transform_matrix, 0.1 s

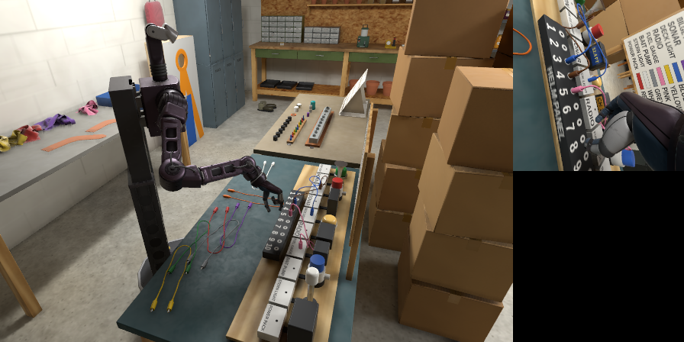R 355 -509 119, -8 -40 -91, 97 -22 1, 18, tips 12 18 104, 13 61 105, 5 36 62, -8 34 55, -18 33 50. Base. Camera -35 -1387 838, 30 81 -50, 94 -35 -2
matrix: 0.208 0.974 -0.085 0.355 0.889 -0.224 -0.399 -0.509 -0.408 0.008 -0.913 0.119; gripper: 0.018; thumb: 0.012 0.018 0.104; index: 0.013 0.061 0.105; middle: 0.005 0.036 0.062; ring: -0.008 0.034 0.055; little: -0.018 0.033 0.050
base: 0.000 0.000 0.000

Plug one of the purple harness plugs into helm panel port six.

matrix: 0.277 0.959 -0.067 0.348 0.926 -0.285 -0.248 -0.487 -0.256 0.007 -0.967 0.116; gripper: 0.017; thumb: 0.013 0.019 0.104; middle: 0.005 0.036 0.063; little: -0.017 0.033 0.049
